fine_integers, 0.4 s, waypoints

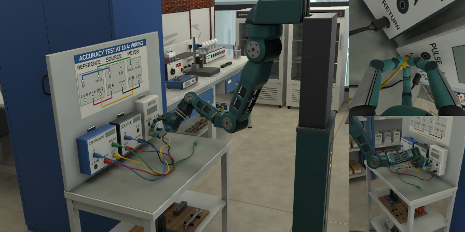R 622 -114 883, 84 -2 -54, 25 -87 42, 11, tips 0 -17 152, 8 5 151, -14 8 152. Base. Camera -275 1485 1535, 42 -86 -30, -90 -43 -5
62199,-11374,88296,24691,6325,13457,1143,0,-1681,15162,829,478,15143,-1358,784,15180,0,0,0

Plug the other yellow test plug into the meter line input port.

57728,-11278,92296,25057,5013,12179,2332,0,-2132,15132,1787,1020,15210,-1814,1038,15141,-6,0,4
